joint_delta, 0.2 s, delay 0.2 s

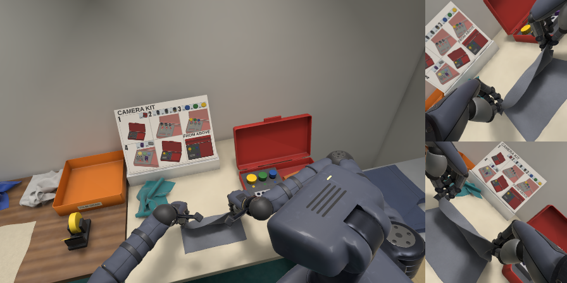R joints 82 27 -99 121 28 -86 96, 496 -20 87, 19 2 -98, 98 8 19, 0, tips 14 42 124, 21 49 125, 2 48 126, -12 47 122, -28 49 109. L joints 70 55 -78 113 58 -58 34, 534 175 82, 0 0 -100, -88 47 0, 0, tips 17 -47 122, 26 -57 126, 4 -53 124, -13 -49 122, -27 -51 109. Torso joints 648. Base. Camera -77 249 977, 72 -26 -64, -39 -92 -7

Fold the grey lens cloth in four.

R463476452540392438566500t506533482i497480490m504489494l500500500 L472534494549465512528500t503474485i494521491m501507497r500500500l500500500 T499 B500500500
